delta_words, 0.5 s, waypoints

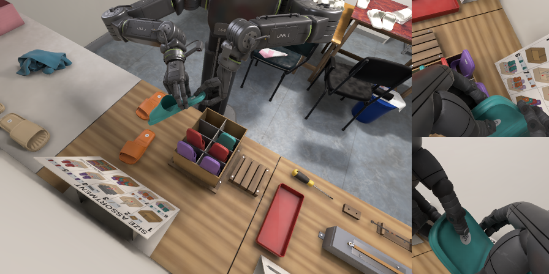R -3 500 420, 34 79 -51, -16 -48 -86, 66, tips 13 1 104, 19 80 105, 5 80 105, -8 36 47, -18 35 42. L 34 482 421, -83 54 -13, -52 -70 49, 10, tips 12 -27 105, 20 -49 105, 6 -49 105, -9 -34 55, -18 -33 50. Base. Camera 1690, 9 86 51, 99 -11 0

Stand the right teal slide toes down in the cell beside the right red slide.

R right 0 tipaway 0 open 3t500499500i500502500m500501500r500499501l500500500 L right 0 close 10t502483495i499506497m499506497r500500496l501500496 B500500500
